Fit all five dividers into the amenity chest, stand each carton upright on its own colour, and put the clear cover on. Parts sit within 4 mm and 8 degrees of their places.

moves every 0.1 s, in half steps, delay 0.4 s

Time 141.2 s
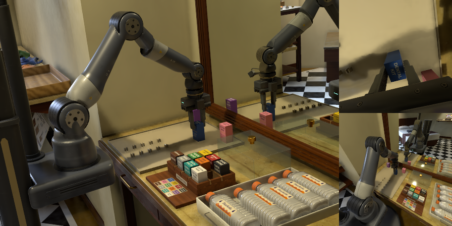C518 R505663686499600499591501541033e449550653

R498468496
R499444489
R498426476
R498426446
R496436416
R494456392
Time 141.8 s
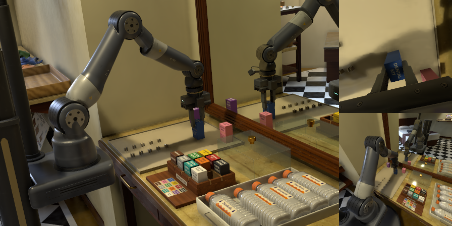C518 R505660686499600499591501541032e448549652

R492476384
R493490381
R494496378
R493498381
R494498383
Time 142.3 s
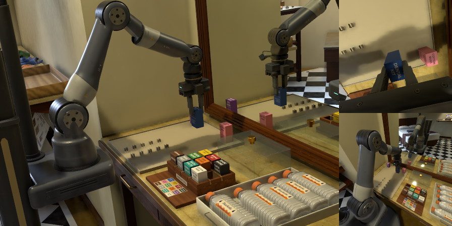C518 R504643668500600500591500541032e440538639

R493500386
R493500399
R496498425
R498500454
R499500480
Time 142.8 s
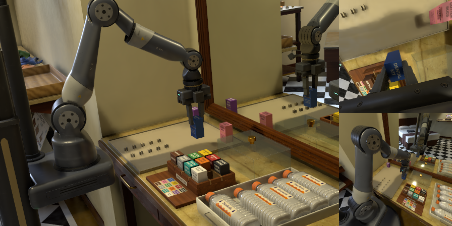C518 R502641636499600500591501541032e435533626

R499500494
hold
hold
hold
hold
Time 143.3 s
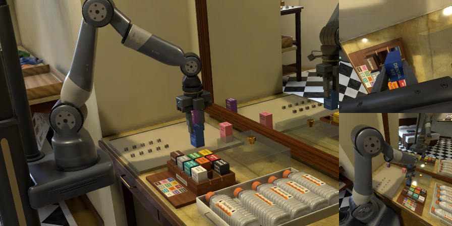C518 R500642619499600500591501541032e433532619

R499500503
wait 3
R502514499
R501532497
R499540498
R500540500
R500538500
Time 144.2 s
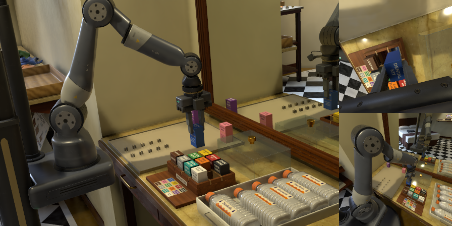C518 R500642619499600500591501541032e433532619

R497536499
R497534499
R500534500
R500528500
R500522500
